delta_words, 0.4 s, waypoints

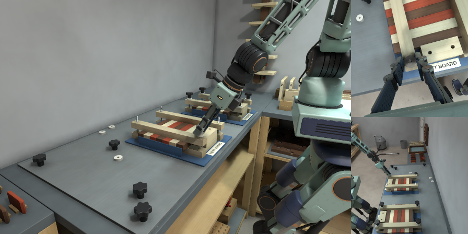R 90 280 700, -42 86 28, 54 -1 84, 29. Base. Camera 401, 0 32 95, 100 0 0

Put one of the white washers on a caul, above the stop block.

R right 1 down 8 tipaway 0 close 29
